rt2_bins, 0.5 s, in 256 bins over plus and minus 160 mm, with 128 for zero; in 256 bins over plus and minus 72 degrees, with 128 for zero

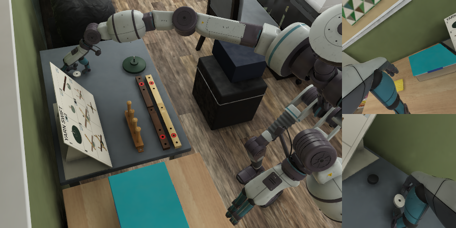R 868 -836 4, 0 -1 -100, 96 -26 0, 32, tips 24 22 137, 24 94 138, 9 54 93. L 765 235 345, 0 0 -100, -100 0 0, 119, tips 22 14 152, 30 -130 154, 6 -130 154. Base. Camera 1218 364 1210, -40 -47 -78, -82 57 8

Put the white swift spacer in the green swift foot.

0 128 127 128 128 128 128 206 129 132 126 129 122 125 128 128 128 128 128 128 128 128 128 0 128 128 128 128 128 128 128 128 128 128 128 128
